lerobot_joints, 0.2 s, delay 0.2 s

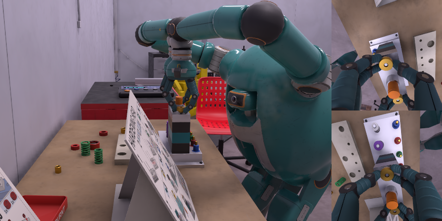R joints 123 57 -70 122 112 -92 -59, 363 -67 187, -1 0 -100, -89 46 1, 19, tips 0 -19 145, 12 16 146, -12 17 146. L joints 132 53 -83 112 -66 85 47, 401 37 185, -1 0 -100, 78 -63 -1, 19, tips 0 19 145, 12 -17 146, -12 -17 146. Torso joints 410. Base. Camera 876 960 414, -41 -89 -22, -91 41 1
{"right_j1.pos": 123.1, "right_j2.pos": 56.8, "right_j3.pos": -69.6, "right_j4.pos": 121.7, "right_j5.pos": 111.8, "right_j6.pos": -92.4, "right_j7.pos": -58.8, "right_grip.pos": 15, "right_thumb_x.pos": 0.0, "right_thumb_y.pos": -19.3, "right_thumb_z.pos": 144.9, "right_index_x.pos": 11.5, "right_index_y.pos": 16.1, "right_index_z.pos": 145.9, "right_middle_x.pos": -11.5, "right_middle_y.pos": 16.7, "right_middle_z.pos": 145.9, "left_j1.pos": 132.2, "left_j2.pos": 52.7, "left_j3.pos": -82.8, "left_j4.pos": 111.6, "left_j5.pos": -65.9, "left_j6.pos": 85.0, "left_j7.pos": 47.2, "left_grip.pos": 15, "left_thumb_x.pos": 0.0, "left_thumb_y.pos": 18.8, "left_thumb_z.pos": 144.9, "left_index_x.pos": 11.5, "left_index_y.pos": -17.5, "left_index_z.pos": 146.1, "left_middle_x.pos": -11.5, "left_middle_y.pos": -17.2, "left_middle_z.pos": 146.1, "t1.pos": 409.7, "forward.pos": 0.0, "left.pos": 0.0, "turn_left.pos": 0.0}

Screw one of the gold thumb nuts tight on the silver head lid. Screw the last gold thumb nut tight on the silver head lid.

{"right_j1.pos": 127.2, "right_j2.pos": 57.9, "right_j3.pos": -73.9, "right_j4.pos": 121.9, "right_j5.pos": 113.6, "right_j6.pos": -89.5, "right_j7.pos": -25.5, "right_grip.pos": 16, "right_thumb_x.pos": 0.0, "right_thumb_y.pos": -20.9, "right_thumb_z.pos": 144.9, "right_index_x.pos": 11.5, "right_index_y.pos": 18.0, "right_index_z.pos": 146.0, "right_middle_x.pos": -11.5, "right_middle_y.pos": 18.5, "right_middle_z.pos": 146.0, "left_j1.pos": 129.7, "left_j2.pos": 52.4, "left_j3.pos": -78.9, "left_j4.pos": 111.8, "left_j5.pos": -67.4, "left_j6.pos": 87.7, "left_j7.pos": 14.2, "left_grip.pos": 17, "left_thumb_x.pos": 0.0, "left_thumb_y.pos": 20.3, "left_thumb_z.pos": 145.1, "left_index_x.pos": 11.5, "left_index_y.pos": -19.3, "left_index_z.pos": 146.3, "left_middle_x.pos": -11.5, "left_middle_y.pos": -19.1, "left_middle_z.pos": 146.3, "t1.pos": 408.0, "forward.pos": 0.0, "left.pos": 0.2, "turn_left.pos": 0.0}
